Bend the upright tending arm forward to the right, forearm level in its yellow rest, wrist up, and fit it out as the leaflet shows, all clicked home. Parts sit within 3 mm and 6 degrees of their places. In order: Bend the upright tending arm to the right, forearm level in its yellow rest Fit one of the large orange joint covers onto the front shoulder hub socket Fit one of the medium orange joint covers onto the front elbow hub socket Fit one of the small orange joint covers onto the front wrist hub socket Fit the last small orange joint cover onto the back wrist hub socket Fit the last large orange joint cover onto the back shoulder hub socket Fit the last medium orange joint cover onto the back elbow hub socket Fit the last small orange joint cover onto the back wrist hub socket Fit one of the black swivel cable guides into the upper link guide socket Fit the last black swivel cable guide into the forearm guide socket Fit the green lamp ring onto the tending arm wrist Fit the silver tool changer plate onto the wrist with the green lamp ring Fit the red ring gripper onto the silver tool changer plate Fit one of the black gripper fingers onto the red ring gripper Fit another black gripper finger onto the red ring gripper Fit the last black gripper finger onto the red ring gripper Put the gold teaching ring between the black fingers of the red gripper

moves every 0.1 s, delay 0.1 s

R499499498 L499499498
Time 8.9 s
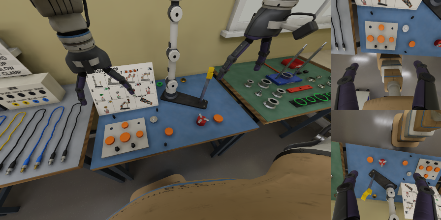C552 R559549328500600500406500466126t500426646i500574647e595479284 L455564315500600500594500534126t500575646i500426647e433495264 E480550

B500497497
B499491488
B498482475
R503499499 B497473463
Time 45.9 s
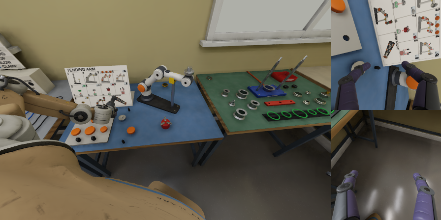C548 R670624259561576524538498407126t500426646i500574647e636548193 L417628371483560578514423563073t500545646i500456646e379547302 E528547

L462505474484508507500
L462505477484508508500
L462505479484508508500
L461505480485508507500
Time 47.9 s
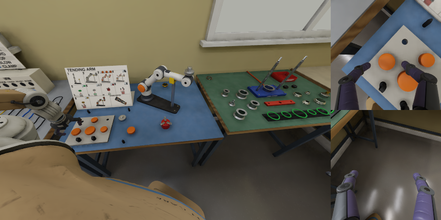C548 R670624259561576524538498407126t500426646i500574647e636548193 L361645341474594522563500578066t500542646i500459646e371539288 E528547

L499512500t500500501i500499500
L499507500t500501500
L500503500
hold
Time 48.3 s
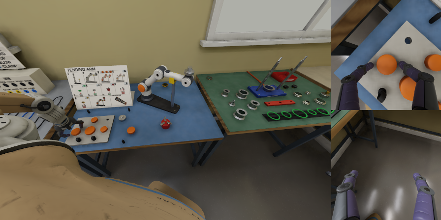C548 R670624259561576524538498407126t500426646i500574647e637548193 L360650341474594521562500578062t500540646i500461646e373541291 E528547

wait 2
Lt500495500i500505500
L501499500
Lt500495500i500505500
L501499499t500495500i500505500
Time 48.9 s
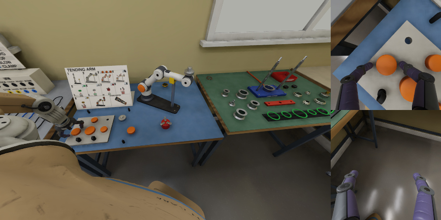C548 R670624259561576524538498407126t500426646i500574647e637548193 L360650342474594522563500578057t500537646i500464646e373541291 E528547

Lt500495500i500505500
Lt500495500i500505500
Lt500495500i500505500
Lt500495500i500505500
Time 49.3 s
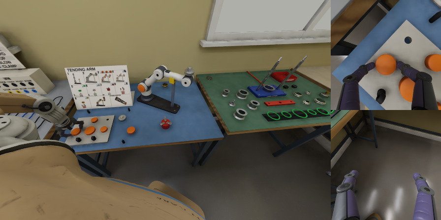C548 R670624259561576524538498407126t500426646i500574647e637548193 L360650342474594522563500578045t500531646i500469647e373541291 E528547

Lt500499500i500501500
L500498499t500491498i500515497
L500494499t500482495i500528491
L500489499t500476491i500536485
L500487499i500534486
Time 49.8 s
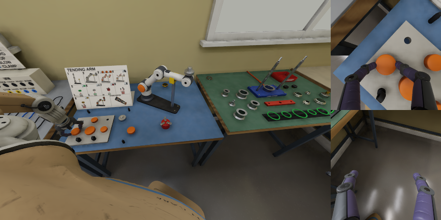C548 R670624259561576524538498407126t500426646i500574647e637548193 L360648341473594522563500578041t500529646i500471646e372540290 E528547

L501486500t500474491i500535486
L503484503501499499500t500475491
L505482505501498498500i500536485
L511480508502497496500
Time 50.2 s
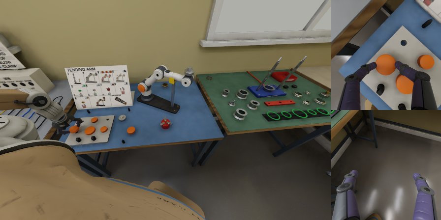C548 R670624259561576524538498407126t500426646i500574647e637548193 L362642343475594522561498579041t500529645i500471646e371539287 E528547

L516477511503496493500
L524474514505494490500e498500495
L531473517506492488500e498502494
L536473517506491486500
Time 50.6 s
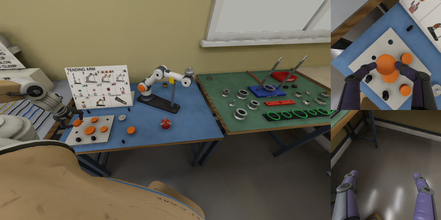C548 R670624259561576524538498407126t500426646i500574647e637548193 L372631349485595527553484583041t500529645i500471646e370538284 E528547

L538475517507491485500
L538478516507491485500
L539479516507491485500
L540480515507491485500
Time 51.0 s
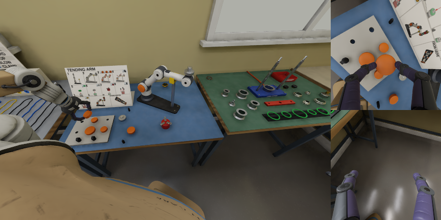C548 R670624259561576524538498407126t500426646i500574647e636548193 L389622357502593536536466587041t500529645i500471646e370538284 E528547

L540481514508491485500
L540482514508491485500
L541482515508491484500
L540483515507491484500
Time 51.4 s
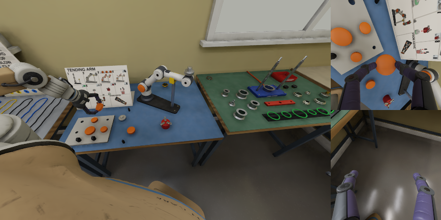C548 R670624259561576524538498407126t500426646i500574647e636548193 L406615364516587547514451586041t500529645i500471646e370539285 E528547

L541483515507491484500
L541484514508491485500e502506508
L541485513508491485500e503506510
L541484514508491485500e505504513
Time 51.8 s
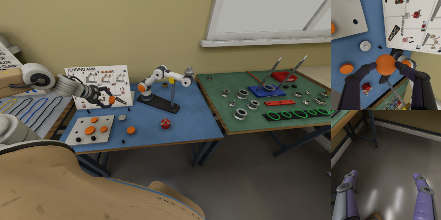C548 R670624259561576524538498407126t500426646i500574647e636548193 L425607371527576559490441580041t500529645i500471646e371541288 E528547

L541484514507491485500
L542484514507490485500
L543484513508490485500
L542485512508491485500
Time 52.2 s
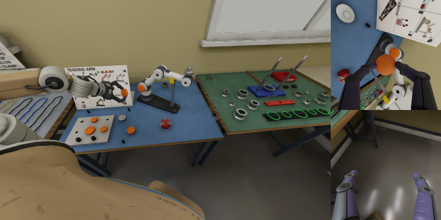C548 R670624259561576524538498407126t500426646i500574647e636548193 L443601378533562571466438570041t500529645i500471646e375542297 E528547

L544484513508491485500
L544484513508491485500
L546484512508491485500
L546484511508491485500
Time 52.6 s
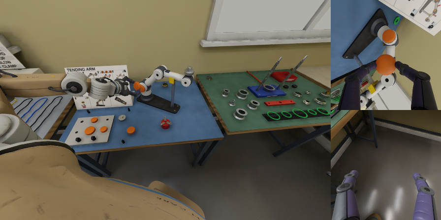C548 R670624259561576524538498407126t500426646i500574647e636548193 L462594384534546582443441557041t500529645i500471646e384545310 E528547

L545484512508491485500e537509535
L542485511507491486500e538509532
L536486508506492489500
L521492503504495494500
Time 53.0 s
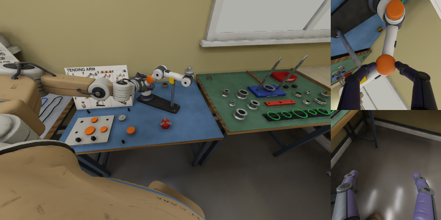C548 R670624259561576524538498407126t500426646i500574647e636548192 L480588389531532590426449544041t500529645i500471646e398549322 E528547

L507496500
L500497500501500499500
hold
hold
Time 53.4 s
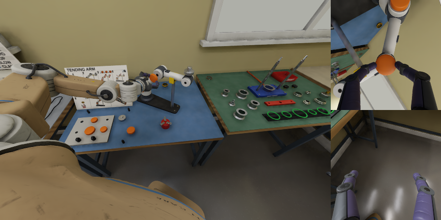C548 R670624259561576524538498407126t500426646i500574647e636548192 L482587390530530591424450542041t500529645i500471646e401550324 E528547

L503499505501501500500
L506499511
L506498512500501500500
L505498508
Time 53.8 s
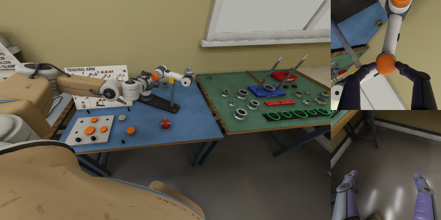C548 R670624259561576524538498407126t500426646i500574647e636548192 L484587394531529590424450542041t500529645i500471646e403550325 E528547

L504498506
L502499505
L501498503
L500498501
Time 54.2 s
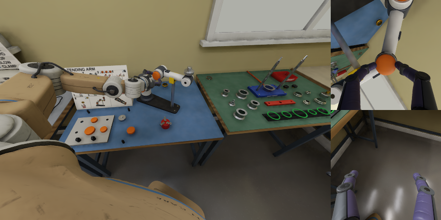C548 R670624259561576524538498407126t500426646i500574647e636548192 L486587396531530590425450543041t500529645i500471646e404550326 E528547

hold
hold
L501498502
L502498505
L502498504
